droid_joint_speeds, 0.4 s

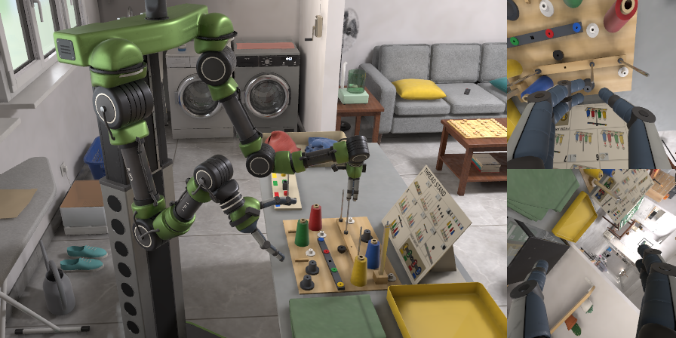R joints 6 5 138 4 -106 -76, 541 -169 1230, 62 61 -50, -20 73 65, 126, tips 0 -75 146, 12 74 147, -12 74 147. L joints 23 18 89 -41 -102 -102, 506 477 998, 0 0 -100, -37 93 0, 20, tips 0 19 146, 12 -18 146, -12 -18 147. Torso joints 763. Base. Camera 1007 -1124 1932, -45 77 -45, 87 50 0

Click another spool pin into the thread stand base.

[0.00, 0.00, 0.00, 0.00, 0.00, 0.00, 0.00, 0.000, 0.000, 0.000, 0.000, 0.000, 0.000, 0.000, 0.000, 0.000, 0.00, -0.03, -0.12, 0.02, 0.11, 0.10, 0.84, 0.000, 0.000, 0.000, 0.000, 0.000, 0.000, 0.000, 0.000, 0.000, 0.000, 0.000, 0.000, 0.000]
